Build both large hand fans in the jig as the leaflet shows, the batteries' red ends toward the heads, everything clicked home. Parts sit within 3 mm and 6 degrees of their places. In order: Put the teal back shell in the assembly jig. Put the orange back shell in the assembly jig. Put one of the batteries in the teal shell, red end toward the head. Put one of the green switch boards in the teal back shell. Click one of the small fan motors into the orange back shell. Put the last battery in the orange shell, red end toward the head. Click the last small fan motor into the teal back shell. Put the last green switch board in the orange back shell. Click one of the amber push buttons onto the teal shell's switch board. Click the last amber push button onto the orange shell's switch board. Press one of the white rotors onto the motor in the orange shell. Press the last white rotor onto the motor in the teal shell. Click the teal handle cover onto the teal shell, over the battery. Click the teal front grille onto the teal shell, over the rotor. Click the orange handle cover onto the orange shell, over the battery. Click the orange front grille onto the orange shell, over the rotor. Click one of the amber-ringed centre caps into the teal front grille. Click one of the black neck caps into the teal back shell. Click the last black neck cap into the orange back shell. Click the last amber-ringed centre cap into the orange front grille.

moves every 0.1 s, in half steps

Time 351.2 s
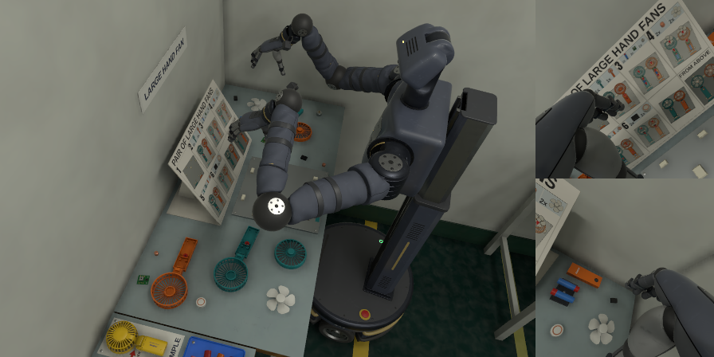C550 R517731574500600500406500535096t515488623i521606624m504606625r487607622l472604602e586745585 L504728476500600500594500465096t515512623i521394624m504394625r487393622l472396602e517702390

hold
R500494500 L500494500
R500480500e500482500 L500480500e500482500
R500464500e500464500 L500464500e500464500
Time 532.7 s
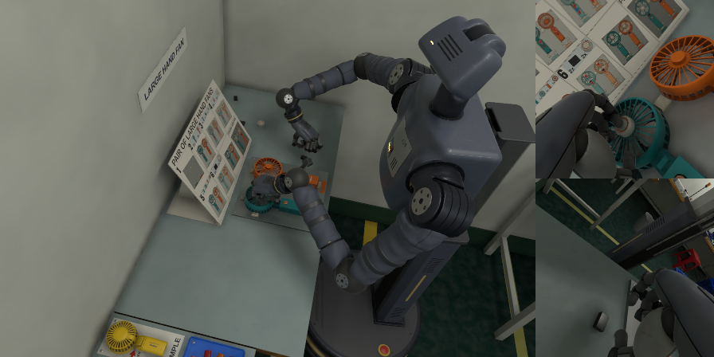C550 R555782519494598480590497457020t517522606i517571607m506543574r490540566l479539559e603714561 L517779460497600503582504443021t517478607i516428609m506457574r490460566l479461560e574752375

hold
R498520501
R498538501 Li500497501
R498546501e491514490
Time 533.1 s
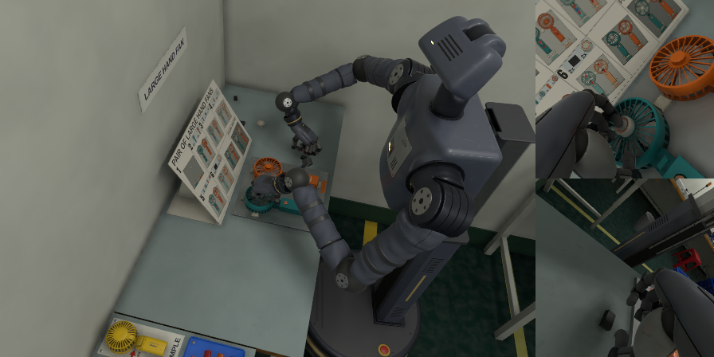C550 R555787519494598480590496457020t517522606i517571607m506543574r490540566l479539559e603716560 L517779460497600503582504443021t517478607i517428609m506457574r490460566l479461560e574752375

R501546502
R500536500 Li500497501
R499526498 Li499497500
hold
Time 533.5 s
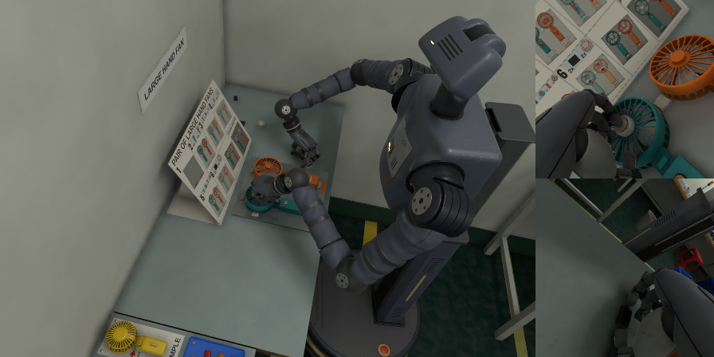C550 R555794519494598480590497457020t517523606i517571607m506543574r490540566l479539559e601719558 L517780460497600503582504443021t517478607i517428608m506457574r490460566l479461560e574752375

R500504500
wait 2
Rt501505500i501495500 L500500500
L500498500
L498494501
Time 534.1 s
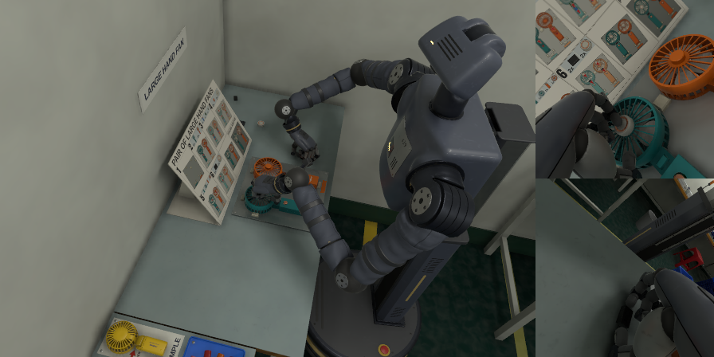C550 R554794519494598480590497457015t517526606i518567607m506543574r490540566l479539559e601719558 L517780460497600502582504443022t517478607i516426608m506457574r490460566l479461560e574752375

Ri500495500 L499490498i500499500
Rt500502500 L499478498i500502499
Rt500502500i500495500 L498466492
Rt500500499i500499499 L493456469
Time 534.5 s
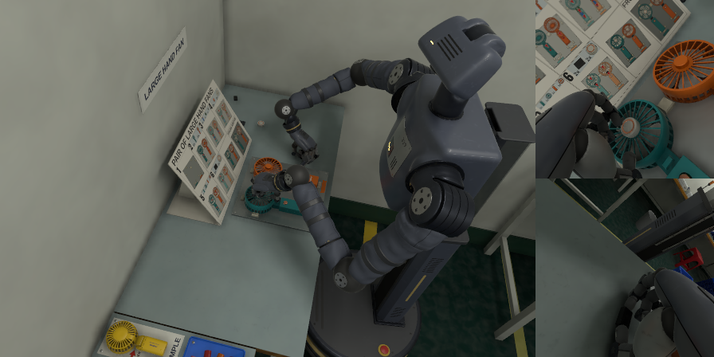C550 R555794519494598480590497457011t517527606i518564608m506543574r490540566l479539559e601719558 L517776459497600502582503443022t517478607i516426608m506457574r490460566l479461560e573751375

R500498500t501504498i501495497m500500498r500500498l500500498 L488452445i500501500e474486451
R498480499t501509497i502492496m500500497r500500497l501500497 L484456430e474482437
R496458495500506500500t501509497i502491496m500500497r500500497 L482462422e486484437
R493448483500518500500t500507497i501492497m500500497r500500497l501501497 L483466420e495484439
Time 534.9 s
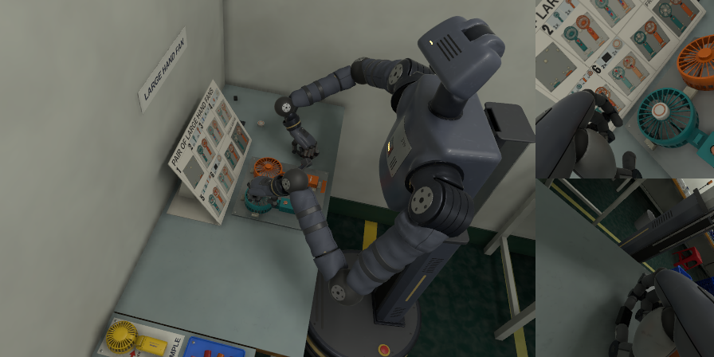C550 R554790518494598480589497455010t518529606i518563607m506543571r490540563l479539557e602717560 L513765445497600502582504443021t517478607i517428608m506457574r490460566l479461560e569748363

R489452468500530500500t500504498i500495498m500500497r500500497 L487468425
R482464457500536500500m500500497r500500497l500500498 L489474441
R477474448498536501500i501494498m500500497r500500497l500500498 L490482459
R475484443498536501500m500500497l500500498 L494492479
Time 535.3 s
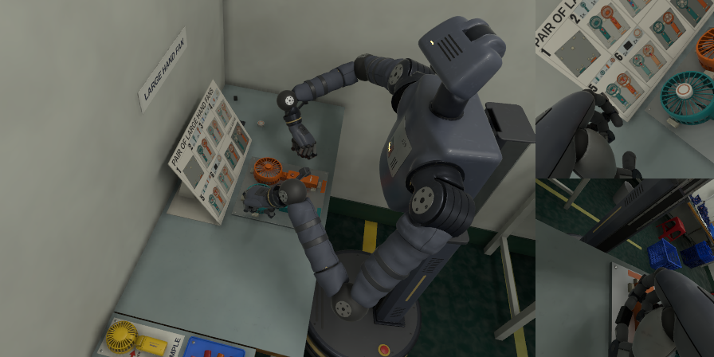C550 R550781509489598482575497434010t518529606i518564608m506544567r490540560l479540554e603715561 L511759431497600503582504443021t517478607i517428608m506457574r490460566l479461560e568745353

R475492441500536500500m500500497r500501497l500501498
R475498441500534500500
R475500441498534501500m500501498l500501498
R475500443498536501500r499501499
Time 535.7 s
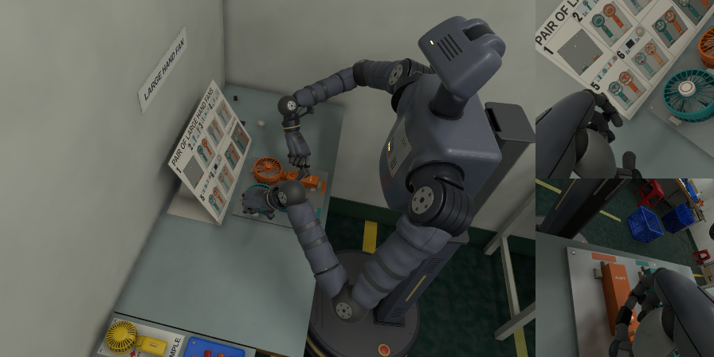C550 R545780498485598485558497418010t518529606i518564608m506544564r490541557l479541552e602720558 L510759430497600502582503443021t517478607i517428608m506457574r490460566l479461560e568745352

R475500441500536500500
R475500441500536500500t499503498m500501499r500502499
R475500441501536502500i501493497
R475500441500536500500i501494497
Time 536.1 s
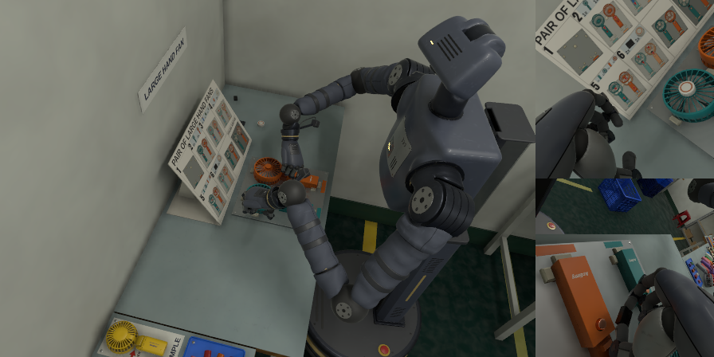C550 R538780484481598491530497405011t518529606i518564608m506545563r490543556l478541551e601725554 L510759431498600502582503443021t517478607i517428608m506457574r490460566l479461560e568745353

R475500441498536501500t500504498i502493497
R475500441499536502500i501493497
R475502441501536502500t500505498i501492497
R475504441500536500500t500504498i501493497
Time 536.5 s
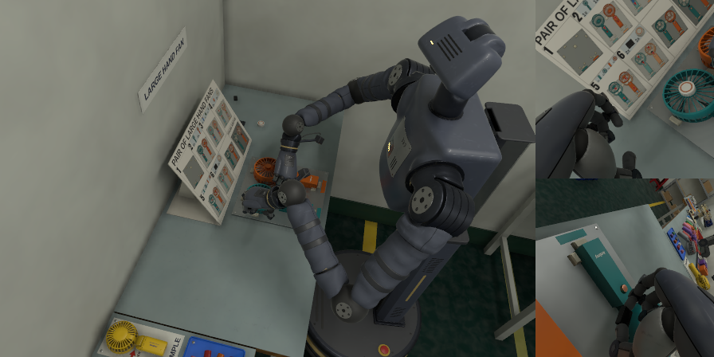C550 R532781471479598496502497400011t517529606i518564608m506545563r490543556l478541551e598732547 L510759431497600502582503443021t517478607i517428608m506457574r490460566l479461560e568745353

R475508443500534500500t500505498
R481514455500528500500t500506497i502491496
R487518470500522500500t500507497i501490496
R494514485500512500500t500506497i501491496
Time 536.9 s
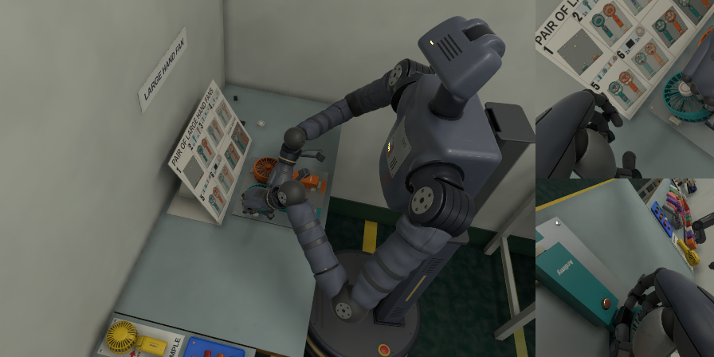C550 R528783461479598500482497402011t517529607i518564608m506545563r490543556l478541551e597740538 L510759430498600502582503443021t517478607i517428608m506457574r490460566l479461560e568745353

Rt500503498i501494497
hold
R500500500
hold
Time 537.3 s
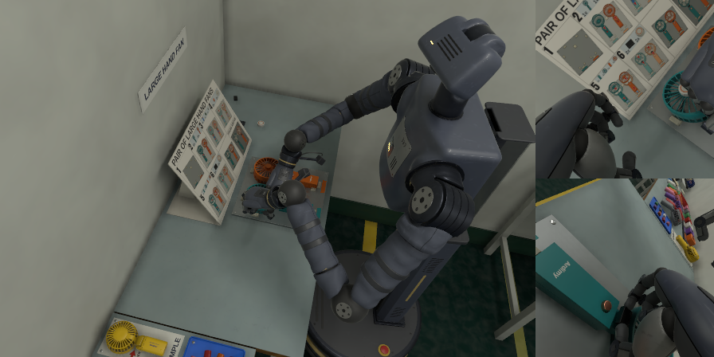C550 R527784460479598501479497402011t518529607i518564608m506545563r490543556l478541551e597740538 L510759431497600502582503443021t517478607i517428608m506457574r490460566l479461560e568745353

hold
R500502500
R499506498
R499510498
R500510500
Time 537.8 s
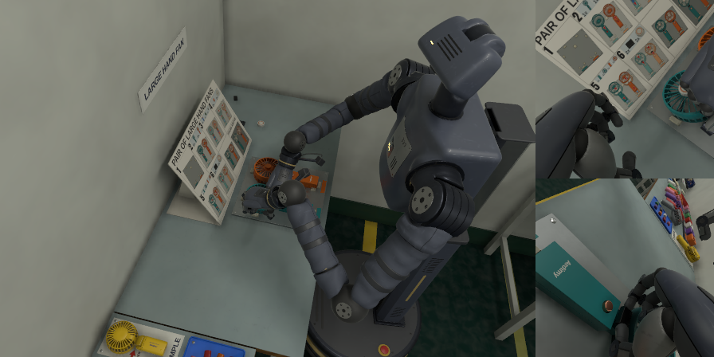C550 R527785460479598501479496402011t518529607i518564608m506545563r490543556l478541551e597741537 L510759431497600502582503443021t517478607i517428608m506457574r490460566l479461560e568745353

R500508500
R500506500
R500506500
R500508500
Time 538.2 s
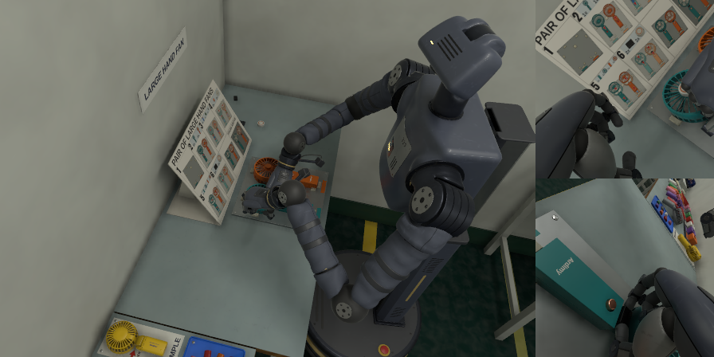C550 R527787460479598501479496402011t518529606i518564608m506545563r490543556l478541551e597741537 L510759431497600502582503443021t517478607i517428608m506457574r490460566l479461560e568745353

Rt499504498i501493497
R500506500500500500500t499505498i501492497
Rt500506497i502491496
Rt500508497i502490496
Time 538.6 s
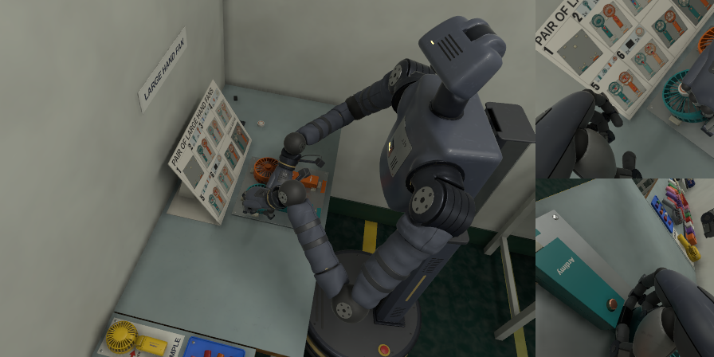C550 R527787460479598501479496402011t517529606i518564607m506545563r490543556l478541551e597741537 L510759431497600502582503443021t517478607i517428608m506457574r490460566l479461560e568745353

Rt500506498i501492497
R500504500t500502499i500497499
R500500500t500499500i499501500
R500498500t500497500i500502500
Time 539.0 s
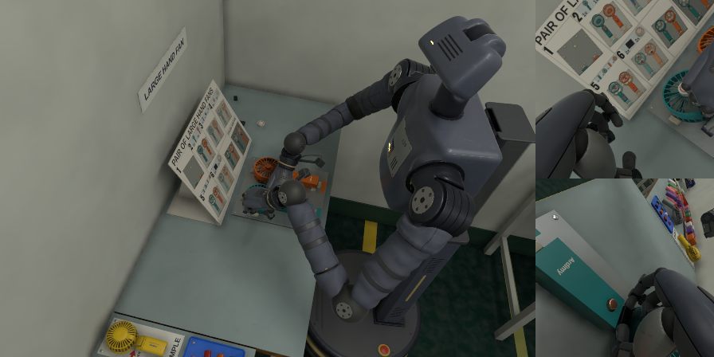C550 R527787460479598501479496402011t517529606i518564608m506545563r490543556l478541551e597741537 L510759431497600502582503443021t517478607i517428608m506457574r490460566l479461560e568745353

R500494500t500496500i500503500
R501484502t500496500i500504500
R502478508m500499503r500499502l500499501
R504484522i499502500m500499506r500497503l500498505
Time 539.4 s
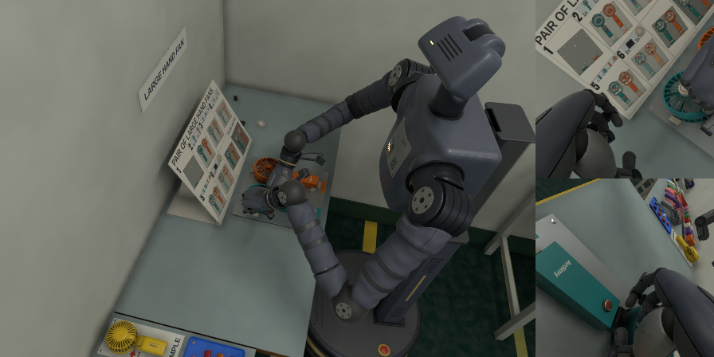C550 R527785460479598501479496402017t517525606i518568608m506545563r490543556l478541551e597740538 L510759430498600502582503443021t517478607i517428608m506457574r490460566l479461560e568745353

R505494532r500498506
R505502526m500500506r500499504
R503508512m500500505l501500502
R501518504m500499505r500500502
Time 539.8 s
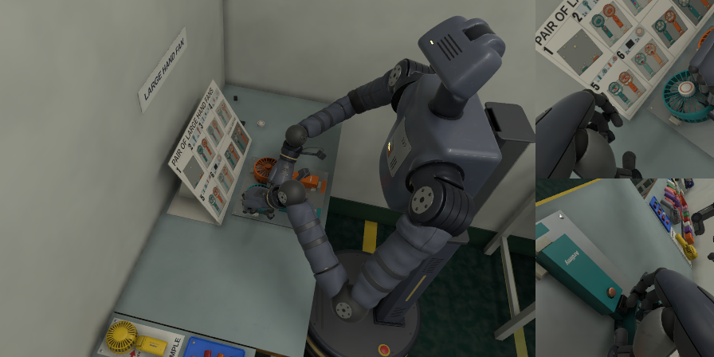C550 R528784466479598501479496402018t517524606i517569608m506544570r490540561l478539556e599738542 L510759431497600502582503443021t517478607i517428608m506457574r490460566l479461560e568745353

R500526500l500500502
R502530499i500501501r500500502l500500502
R503534503r500500502
R505532505i499504505r500500502l500500502
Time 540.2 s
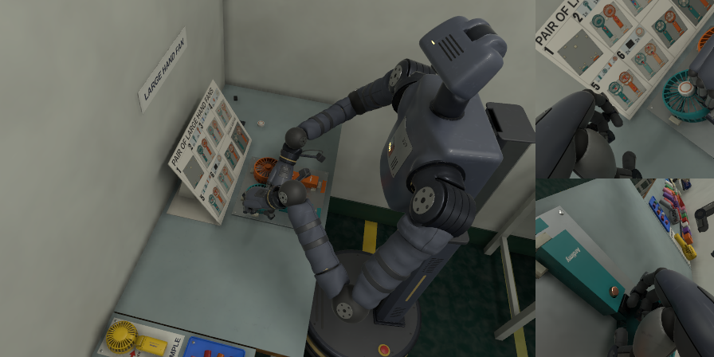C550 R527786465478597499479494402016t517524606i518567603m506543574r490540564l478539558e600738541 L511759430497600502582504443021t517478607i517428608m506457574r490460566l479461560e568745353

R506528507r500500502
R505512505i498505507
R505496505i498506508l501500500
R503496503i498506507
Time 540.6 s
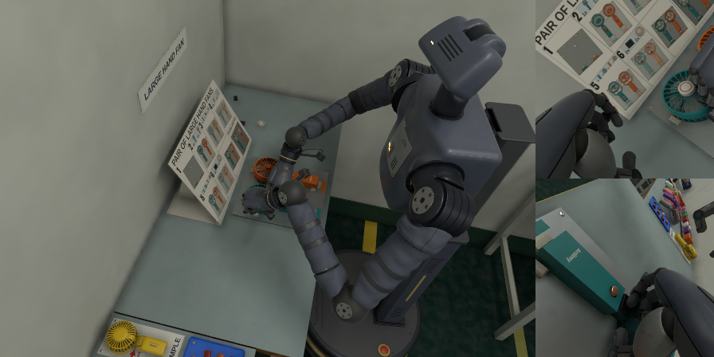C550 R528785466479598500479495402017t517524606i517569607m506543574r490540566l478539560e600738542 L510759431498600502582503443021t517478607i517428608m506457574r490460566l479461560e568745353

Ri499506505
hold
Ri499505503
Rt500501500i500500501
R499504498t500503499i500496498
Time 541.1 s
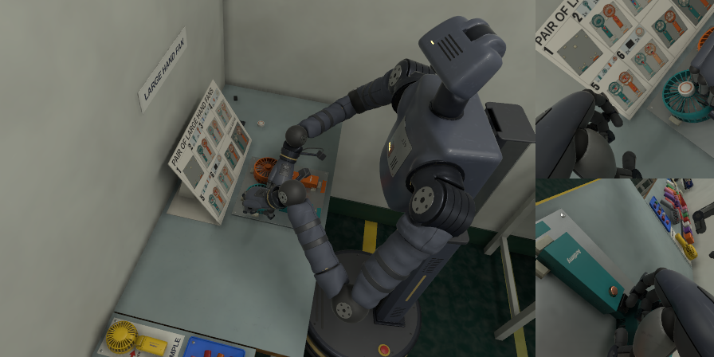C550 R528785466479598500479496402017t517524606i517570609m506543574r490540566l479539559e600737542 L510759431497600502582503443021t517478607i517428608m506457574r490460566l479461560e568745353

R500500500t500506499i501493497m500500497r500500497l500500498
R500496500t501508498i502491496l500500497
R501490502t500499501i500502501m500500501r500500501l500500501
R499476511501502502500i499505502l500500502
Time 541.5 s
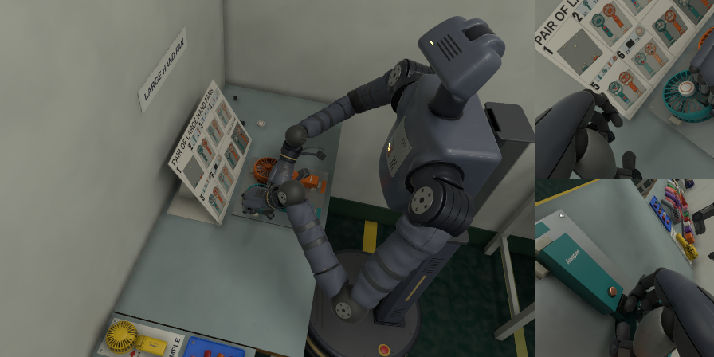C550 R528784466479598501479496402007t518531605i518562606m506543571r491540563l479539557e599737542 L510759431498600502582503443021t517478607i517428608m506457574r490460566l479461560e568745353

R495462526501506502500
R487466558501514504500
R482480588502522506500
R480492604502524508500
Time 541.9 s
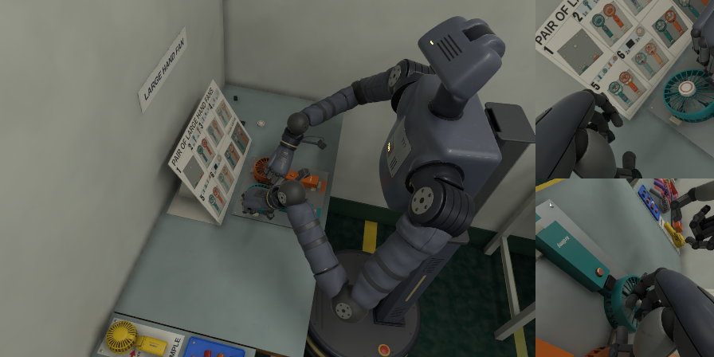C550 R526777478476597504469497405014t517526606i517568608m506543574r491540566l479539560e603731550 L510759430498600502582503443021t517478607i517428608m506457574r490460566l479461560e568745353

R478500604503524510500
R478502604502526508500
R480502604504526507500e535464529
R480502604504524507500e532468524
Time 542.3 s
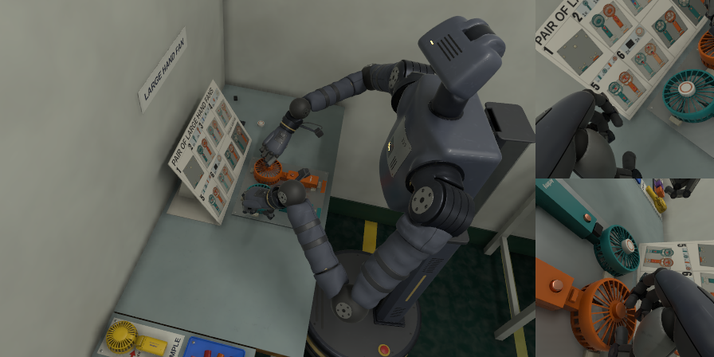C550 R521777502472595511452496412014t517526606i517568608m506543574r491540566l479539560e612722558 L510759431498600502582503443021t517478607i517428608m506457574r490460566l479461560e568745353

R478504604504524507500e525468522
R478502604506526507500
R477502602506526507500
R477502602506526507500
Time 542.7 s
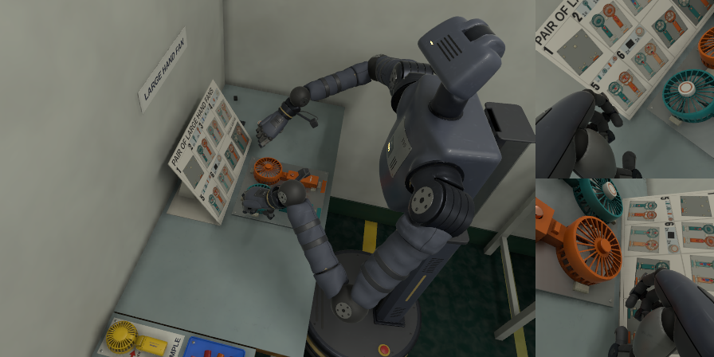C550 R516778526470593520436496423014t517526606i517568608m506543574r491540566l479539560e617715562 L510759431498600502582503443021t517478607i517428608m506457574r490460566l479461560e568745353

R479502602506526507500
R480502604506524507500
R478502604508524506500
R477504602508526506500
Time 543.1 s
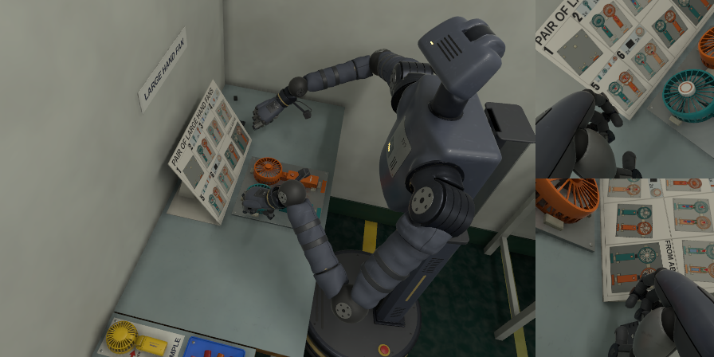C550 R512778546470591528424496435014t517526606i517568608m506543574r491540566l479539560e618711564 L510759431497600502582503443021t517478607i517428608m506457574r490460566l479461560e568745353

R477502602508526506500
R477502602507524504500
R475502603507524504500
R473502603507526504500
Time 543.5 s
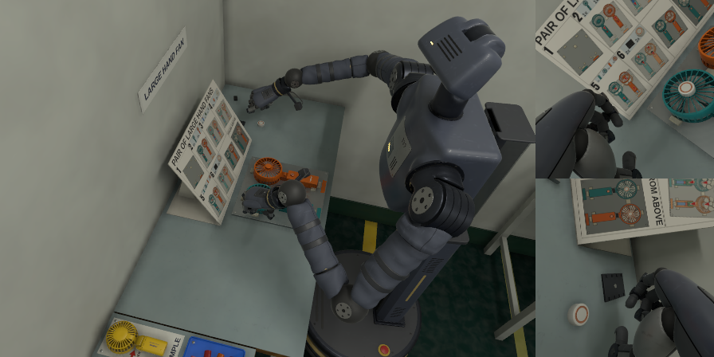C550 R508778570474589538413496450014t517526606i517568608m506543574r491540566l479539560e615713563 L510759431497600502582503443021t517478607i517428608m506457574r490460566l479461560e568745353

R470504600509526504500
R463504598509526504500
R454506592509526504500
R437508585509524504500
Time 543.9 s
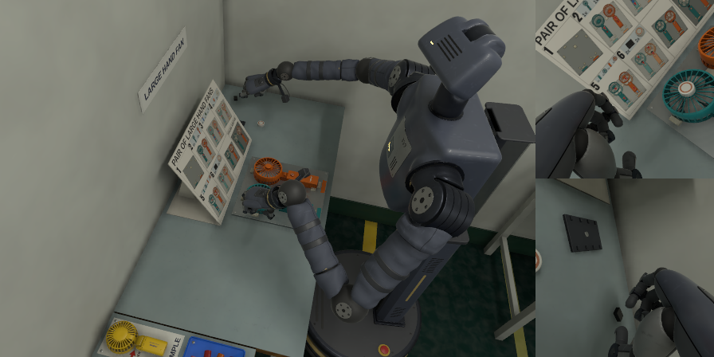C550 R499779595481585549404496471015t517526606i517568608m506543574r491540566l479539560e605718559 L510759431497600502582503443021t517478607i517428608m506457574r490460566l479461560e568745353

R425510571509524502500
R428508546509520502500
R440506521507514502500
R465502508504508501500
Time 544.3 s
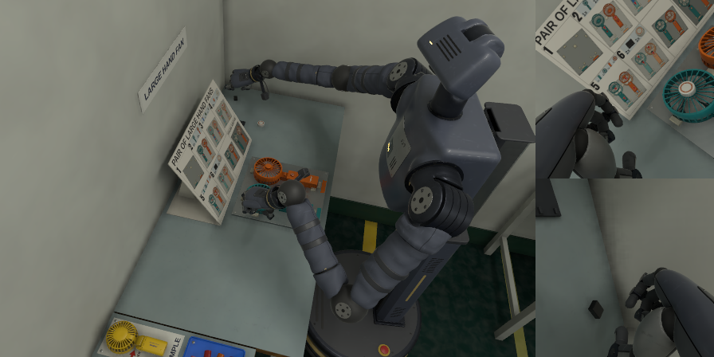C550 R485781607488582555401495485015t517526606i517568608m506543574r491540566l479539560e582721550 L510759431498600502582503443021t517478607i517428608m506457574r490460566l479461560e568745353

hold
hold
hold
R499518498
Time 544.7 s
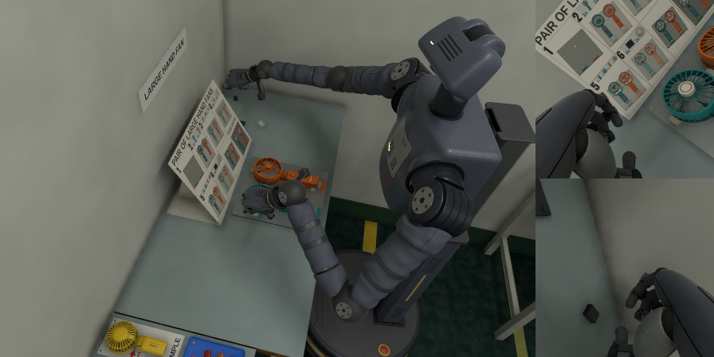C550 R484781607489582556401496486015t517526606i517568608m506543574r491540566l479539560e580720549 L510759431497600502582503443021t517478607i517428608m506457574r490460566l479461560e568745353

R499536498500498500500
R499544498
R500544500
R500536500
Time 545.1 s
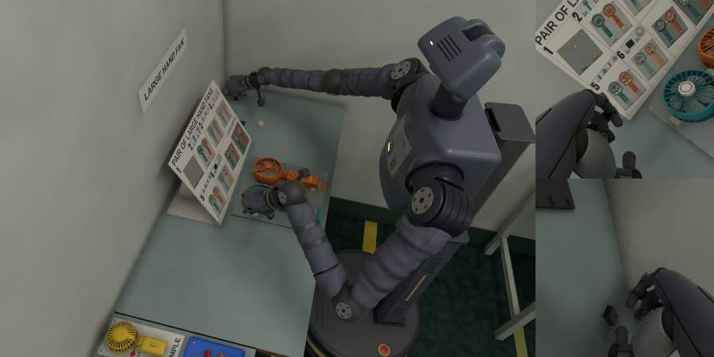C550 R484789607488582556401496485015t517526606i517568608m506543574r491540566l479539560e574721545 L510759431497600502582503443021t517478607i517428608m506457574r490460566l479461560e568745353

R499524498
R499514498
hold
hold
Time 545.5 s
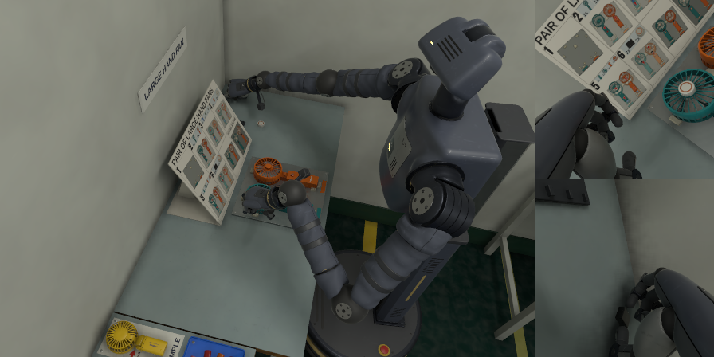C550 R484793607488582556401496485014t516526606i517568608m506543574r491540566l479539560e569720542 L510759430497600502582503443021t517478607i517428608m506457574r490460566l479461560e568745353

hold
Rt501505501i501495500
hold
Ri500495500
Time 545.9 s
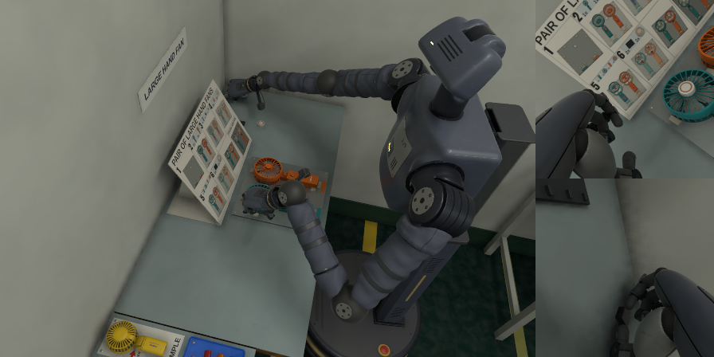C550 R484793607488582556401496485010t516529606i518564608m506543574r491540566l479539560e569720542 L510759430497600502582503443021t517478607i517428608m506457574r490460566l479461560e568745353

Rt501502500i500495500
Ri500495500
Rt501502500i501495500
Rt501503500i501495500
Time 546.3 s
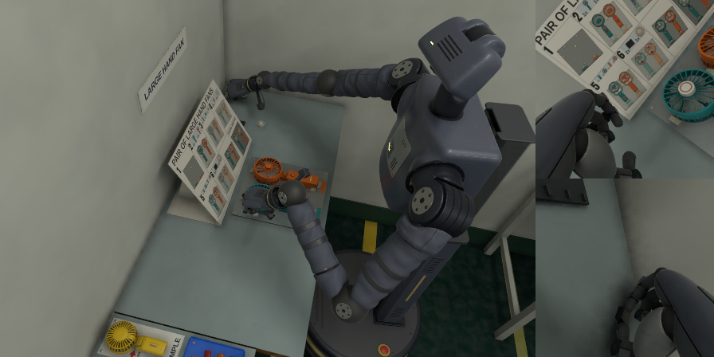C550 R484793607488582556401495485006t517531606i518560608m506543574r491540566l479539560e569720542 L510759430497600502582503443021t517478607i517428608m506457574r490460566l479461560e568745353

Rt501501499i501498498
Rt501505497i501494496m500500497r500500497l500500498
Rt502509495i502491494
R504492501t502509496i502490495m500500497r500500497l501500497
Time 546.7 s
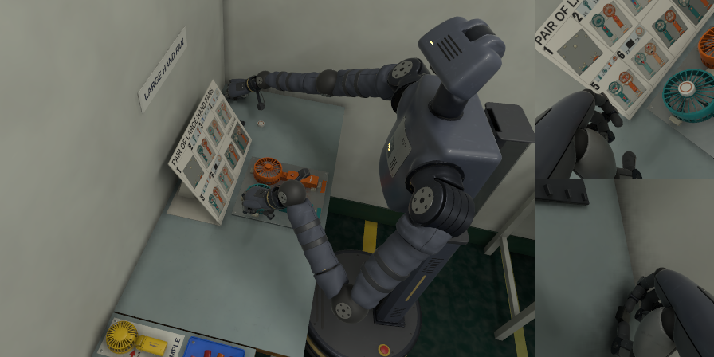C550 R484793607488582556401495485004t517532606i519559607m506543572r491540564l479539558e569720542 L510759431497600502582503443021t517478607i517428608m506457574r490460566l479461560e568745353

R507478494t502510496i502489495m500500497r500500497
R509468487t500506497i500492497m500500497l501501498
R524474466500504500500t500504498i500495498m500500497r499500497l500500498
R538482450500508500500m500500497r499500497l500500498
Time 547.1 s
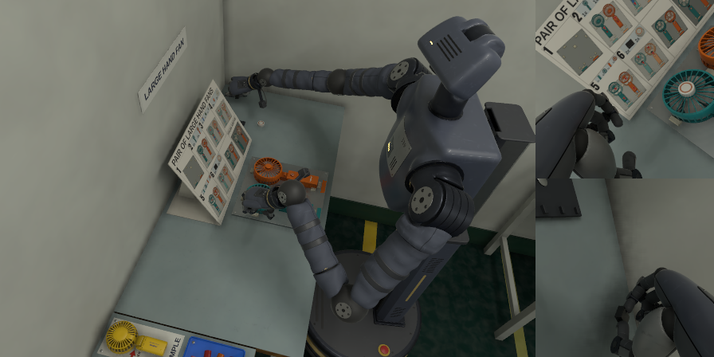C550 R486788603489582557401496486004t518532607i518559608m507543568r490540561l479540555e583724548 L510759431498600502582503443021t517478607i517428608m506457574r490460566l479461560e568745353

R545486439498510501500t500505497i501493497m500500497l500500498
R552490429498510501500t500506497i501492496m500500497r500501497l500501498e582538497
R558496419500512500500t500507496i501491495m500500497l500501498e581544485
R560500412500514500500t501508495i502490494m500501498l500501498
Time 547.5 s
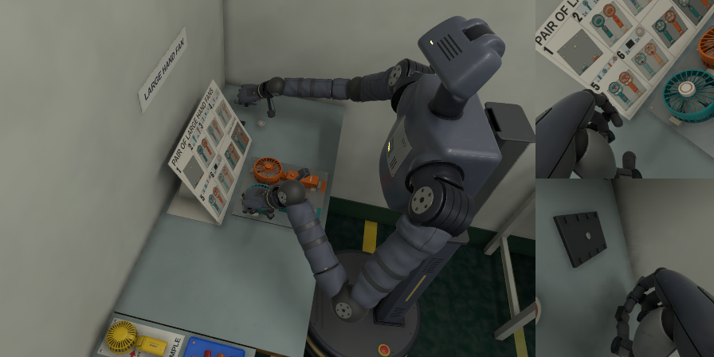C550 R498787588493582557400496494004t518533607i518559608m507543564r490541557l478541552e602732549 L510759431498600502582503443021t517478607i517428608m506457574r490460566l479461560e568745353

R560500410500514500500t501510495i502489494r500501499
R557502409500512500500m500501499l500501499
R555502407500512500500r500502499
R550504405500514500500
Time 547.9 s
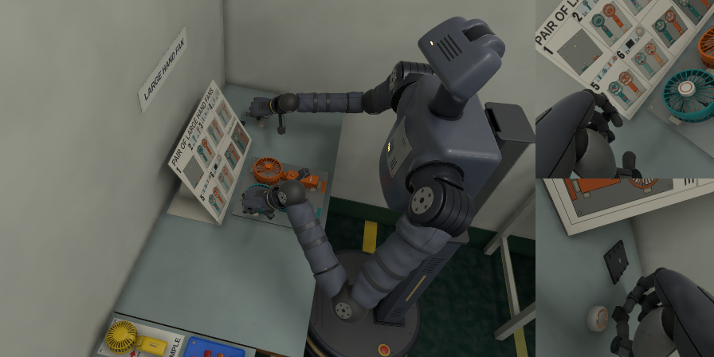C550 R510787571498582558400495503004t518533607i519559608m507545563r490542556l478542551e616740542 L510759431498600502582503443021t517478607i517428608m506457574r490460566l479461560e568745353

R545504402499514498500
R537504398499512498500
R533504397500512500500
R530508400500512500500
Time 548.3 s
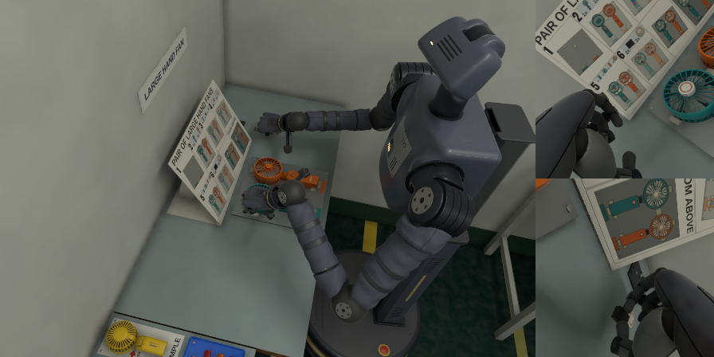C550 R519787549503582558401495513004t518533607i518559608m507545563r490543556l478542551e621748529 L510759431498600502582503443021t517478607i517428608m506457574r490460566l479461560e568745353

R526514409499512498500
R517522437499508498500t500509495i502490495
R509530466500504500500t500507496i501491496
R505526488t500506496i501493496
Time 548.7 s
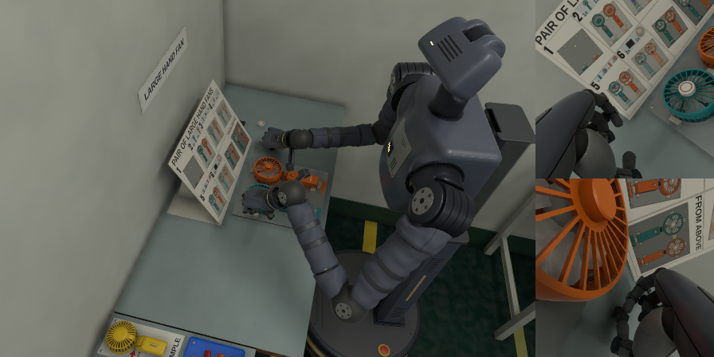C550 R524791532508582557402495520004t518533607i519559608m507545563r490543556l478542551e623753518 L510759430497600502582503443021t517478607i517428608m506457574r490460566l479461560e568745353

R501516498t500504497i501495497
R500510500499500498500
Ri501493496
Rt500505498i501492496
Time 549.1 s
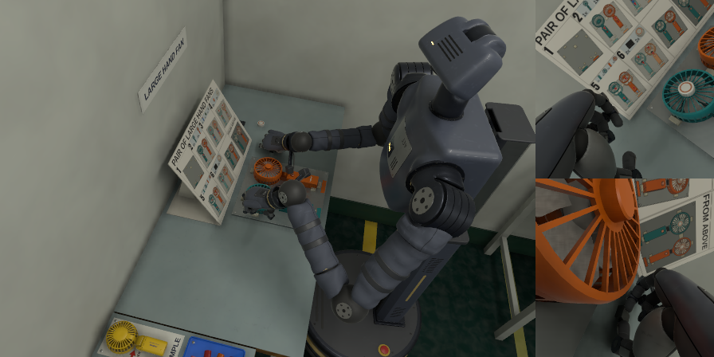C550 R524793531508582557402495521004t517533606i519560608m507545563r490543556l478542551e622754517 L510759431497600502582503443021t517478607i517428608m506457574r490460566l479461560e568745353

Rt500506497i501491495
Rt501505498i501493497
R500504500t501502499i501497499
R500502500t500499500i500501500
Rt500497500i500502500
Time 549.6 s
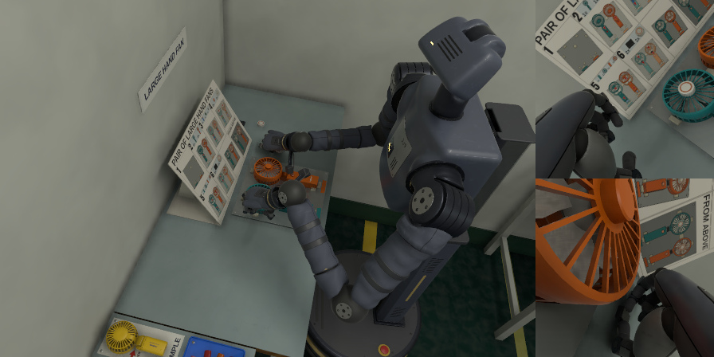C550 R524793531508582557402496521005t517533606i518560608m507545563r490543556l478542551e622754517 L510759430497600502582503443021t517478607i517428608m506457574r490460566l479461560e568745353

R500502500t500496501i499504500
R501498502t500495501i500505500
R501492502t500490500i499512500m500499505r500498504l501498502
R501480502500496500500i499509500m500498507r500499504l500499503
